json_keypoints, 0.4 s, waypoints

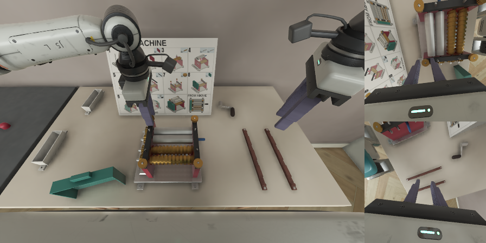R 360 -270 218, 0 -1 -100, 88 -48 0, 37. L 425 110 144, 0 0 -100, -100 -4 0, 35. Base. Head 0 53. Camera 144 0 493, 60 0 -80, 0 -100 0
{"right": {"points": [359.6, -268.9, 337.6, 334.8, -256.0, 217.5, 384.9, -283.1, 217.7]}, "left": {"points": [424.5, 110.0, 263.9, 397.6, 108.4, 143.8, 452.2, 110.8, 144.0]}, "base": [0.0, 0.0, 0.000], "head": [0.000, 0.927]}

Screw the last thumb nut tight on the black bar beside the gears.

{"left": {"points": [424.6, 109.9, 263.9, 414.9, 108.9, 143.9, 434.9, 110.1, 143.9]}, "base": [-0.1, 0.0, 0.000], "head": [-0.002, 0.926]}
